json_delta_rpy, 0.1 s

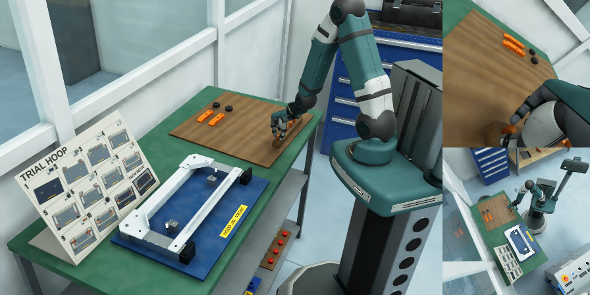R 176 -395 877, 0 0 -100, 25 -97 0, 9, tips 15 30 125, 15 64 125, 6 43 75. Base. Camera 817 875 1746, -25 -80 -55, -95 30 1

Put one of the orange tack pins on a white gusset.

{"arm": {"grip": 0.01, "index": {"index_x": 0.0, "index_y": -1.4, "index_z": 0.1}}}
